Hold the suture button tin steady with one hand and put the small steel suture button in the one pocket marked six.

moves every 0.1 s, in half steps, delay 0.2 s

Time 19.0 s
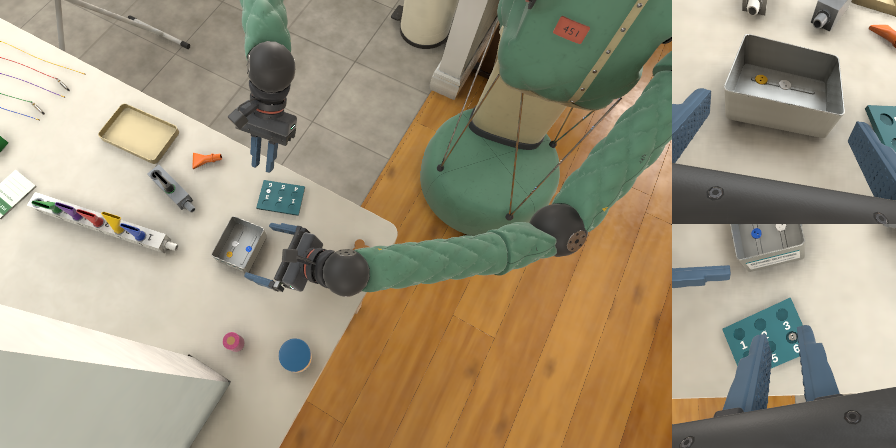C568 R458708366481587454408500538022e461663518 L458724325416543534538500592110e622729339

L533462488
L521478495
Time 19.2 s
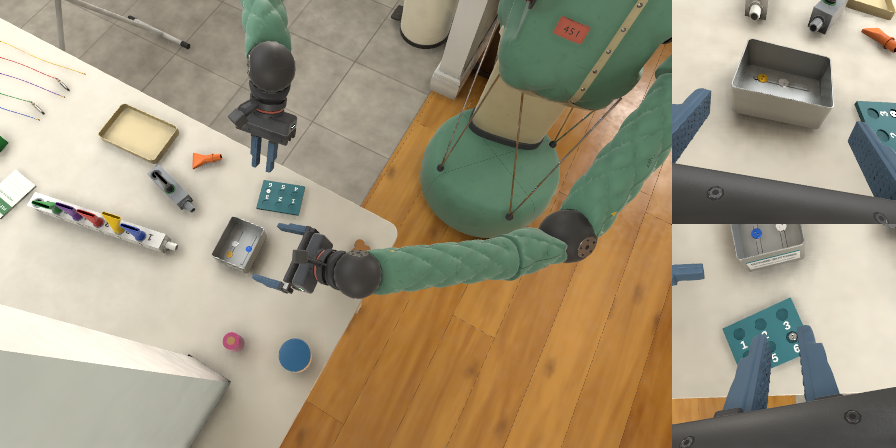C568 R458708366481587454408500538022e461663518 L462719323416543534538500592110e626729335

L510490498
hold
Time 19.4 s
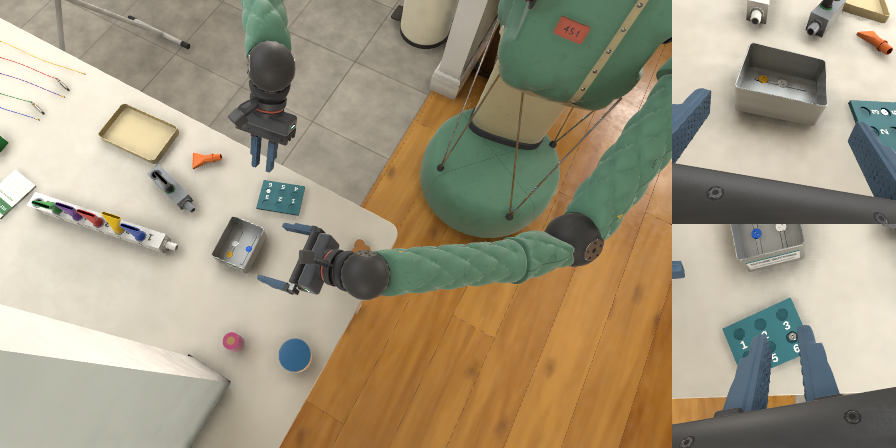C568 R458708366481587454408500538022e461663518 L465716322416543534538500592110e628728333

hold
hold
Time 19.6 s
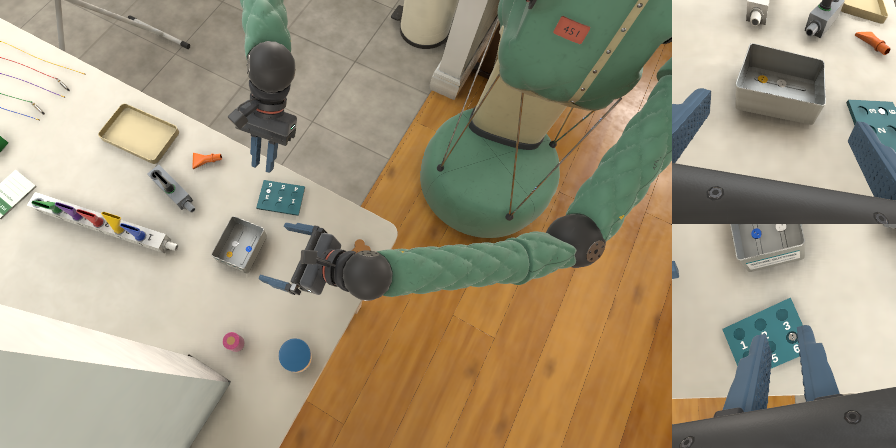C568 R458708366481587454408500538022e461664518 L465716322416543534538500592110e629728332

hold
hold
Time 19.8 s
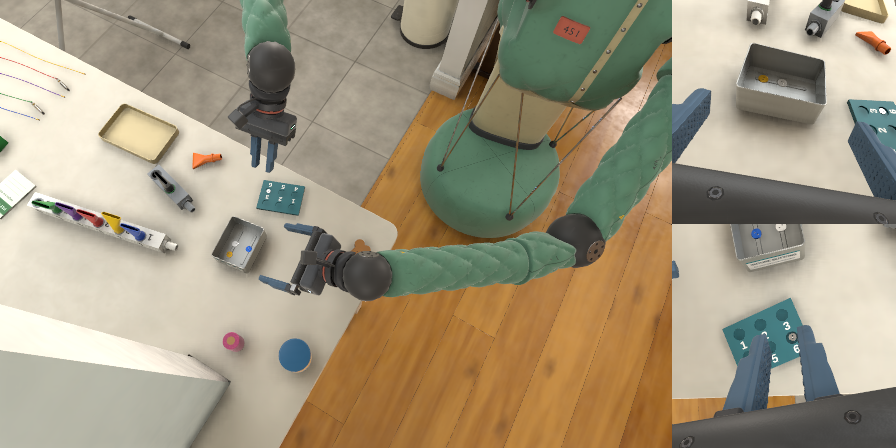C568 R458708366481587454408500538022e461664517 L465716321416543535538500592110e629728332

hold
hold
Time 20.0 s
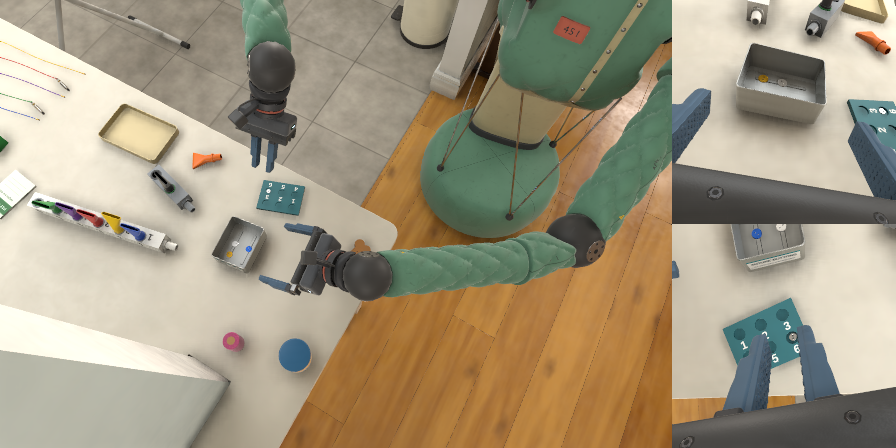C568 R458708366481587454408500538022e461664517 L466716321416543535538500592110e629728332

hold
hold
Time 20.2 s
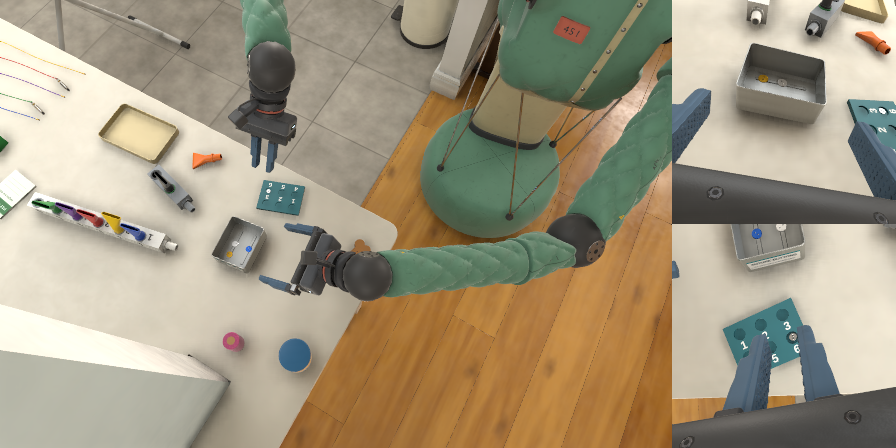C568 R458708366481587454408500538022e461664517 L466716321416543535538500592110e629728332

hold
hold
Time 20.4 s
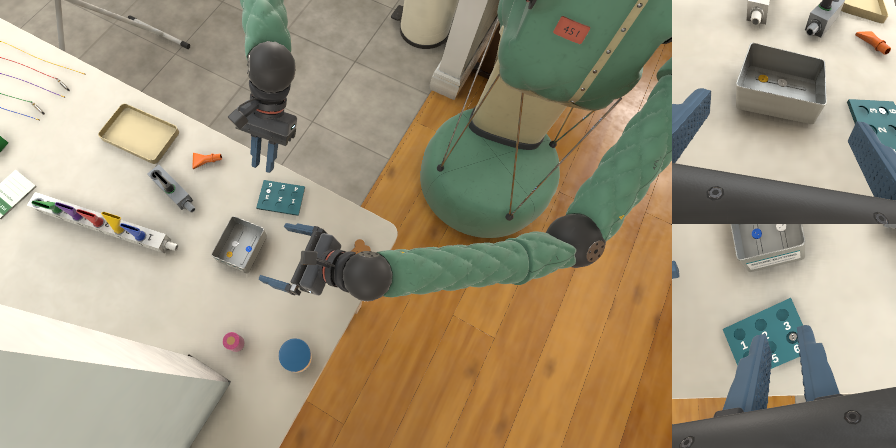C568 R458708366481587454408500538022e461664517 L466716321416543535538500592110e629728332

done
